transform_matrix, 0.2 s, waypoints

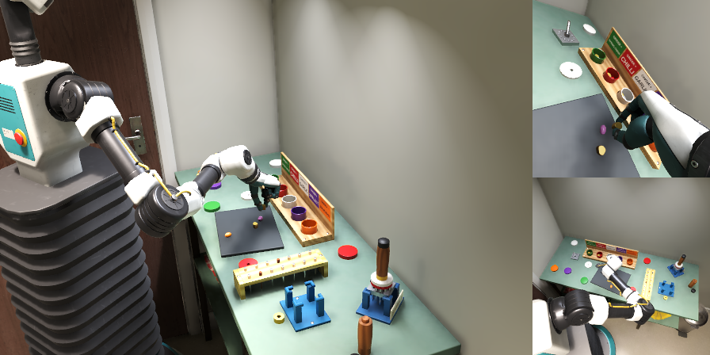R 384 -412 70, 0 0 -100, 99 -15 0, 2, tips 15 34 124, 17 57 126, 6 44 65, -10 41 58, -21 41 53. Base. Camera -712 -1261 873, 71 54 -46, 58 -81 -6
matrix: 0.153 0.988 -0.001 0.384 0.988 -0.153 0.001 -0.412 0.001 -0.001 -1.000 0.070; gripper: 0.002; thumb: 0.015 0.034 0.124; index: 0.017 0.057 0.126; middle: 0.006 0.044 0.065; ring: -0.010 0.041 0.058; little: -0.021 0.041 0.053
base: 0.000 0.000 0.000

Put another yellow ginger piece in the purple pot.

matrix: 0.281 0.960 -0.001 0.417 0.960 -0.281 0.002 -0.454 0.002 -0.001 -1.000 0.077; gripper: 0.000; thumb: 0.017 0.044 0.121; index: 0.018 0.045 0.122; middle: 0.006 0.044 0.063; ring: -0.010 0.041 0.057; little: -0.021 0.041 0.051
